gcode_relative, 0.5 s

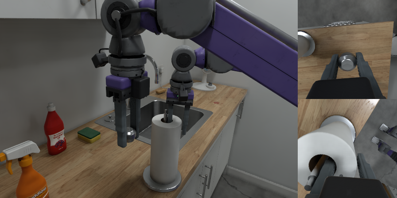R 514 65 205, 1 0 -100, -91 -41 -1, 36. L 506 329 315, 0 0 -100, 0 100 0, 31. Camera 264 631 553, 50 -78 -37, -84 -55 3

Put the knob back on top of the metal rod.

T1 G91 G1 X-15.6 Y-9.5 Z67.3 A-0.2 B0.2 C0.0 S36.0
T2 G91 G1 X1.3 Y-8.4 Z-0.3 A0.0 B0.0 C-0.7 S0.0
